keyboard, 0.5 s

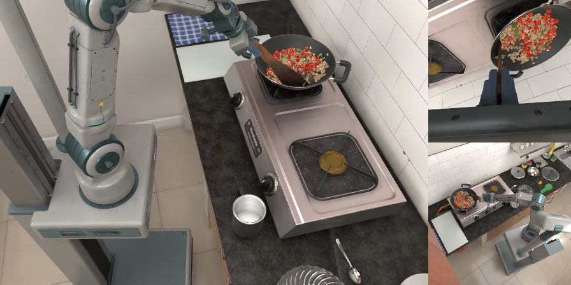R 123 753 927, 56 80 19, -2 -21 98, 4. Base. Camera 1100, 0 79 61, 100 1 0

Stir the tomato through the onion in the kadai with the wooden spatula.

> a1 f16 w84 k1 x4
